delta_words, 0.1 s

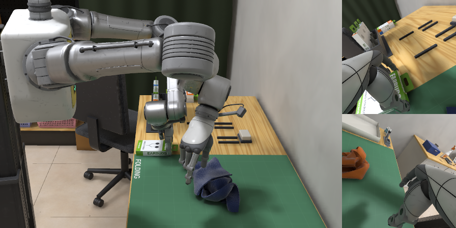R 86 623 947, -1 100 0, -54 -1 -84, 53, tips 11 4 134, 16 99 135, 7 47 80, -11 44 71. L 16 789 1372, 17 98 1, -2 2 -100, 54, tips 11 -5 134, 16 -101 136, 7 -47 73, -10 -44 65. Base. Camera 1636, 1 43 90, 100 -2 0

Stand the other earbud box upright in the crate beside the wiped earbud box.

R right 0t500500500i500499500m500500500r500500500 L left 7 up 30 close 15t500495500i500505501m500500500r500499499 B500500500
